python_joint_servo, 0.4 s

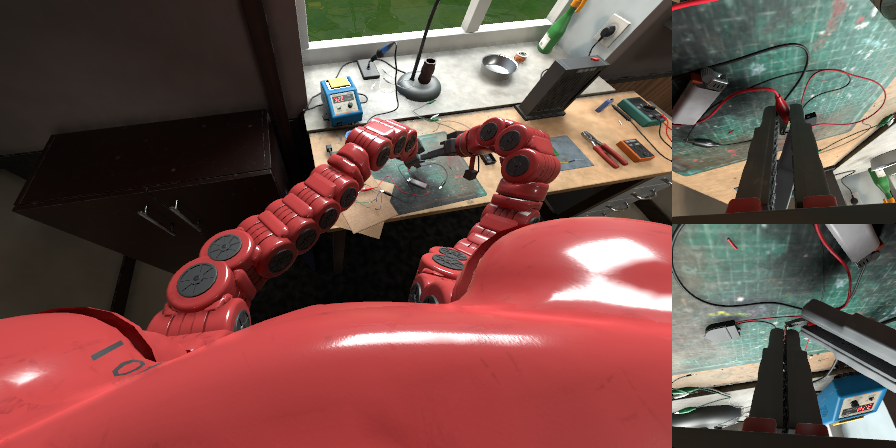R joints 24 14 25 23 80 -35 -9, 610 -398 34, 54 27 -80, -9 96 26, 1. L joints -4 25 -26 6 -4 -21 -34, 600 -368 22, 27 -57 -77, 96 15 22, 10. Torso joints 505. Camera 146 -14 589, 44 -8 -89, -18 -98 0
right.servo_j([0.418, 0.253, 0.445, 0.396, 1.397, -0.616, -0.161])
right.gripper.move(0.001)
left.servo_j([-0.061, 0.434, -0.462, 0.099, -0.069, -0.375, -0.594])
left.gripper.move(0.010)
torso.move(0.505)

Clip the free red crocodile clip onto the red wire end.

right.servo_j([0.413, 0.266, 0.429, 0.380, 1.378, -0.636, -0.276])
right.gripper.move(0.000)
left.servo_j([-0.087, 0.451, -0.435, 0.085, 0.009, -0.372, -0.661])
left.gripper.move(0.000)
